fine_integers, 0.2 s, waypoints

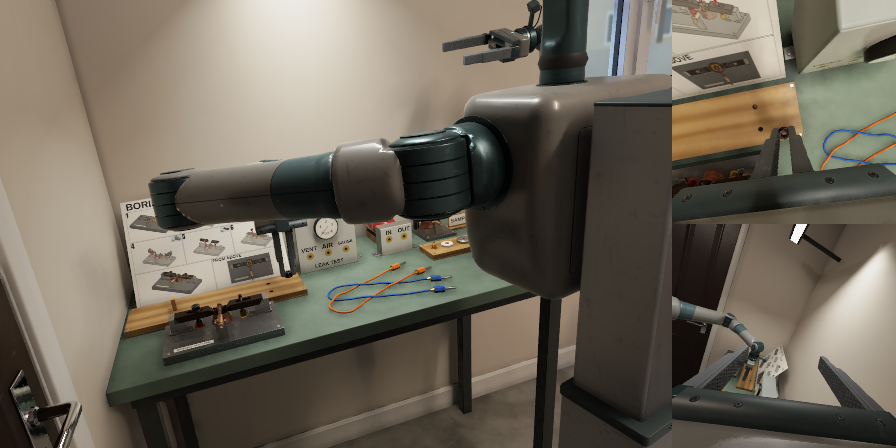R 550 -246 562, 34 94 -7, 91 -30 28, 128. L 627 274 68, 0 0 -100, -22 -98 0, 17. Base. Camera -408 618 546, 85 -41 -32, -46 -88 -10
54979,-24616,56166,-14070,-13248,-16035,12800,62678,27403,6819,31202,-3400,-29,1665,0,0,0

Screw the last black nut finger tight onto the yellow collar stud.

54944,-24526,56200,-14065,-13256,-16043,12800,60533,31919,9819,30683,6636,-26,0,15,4,1
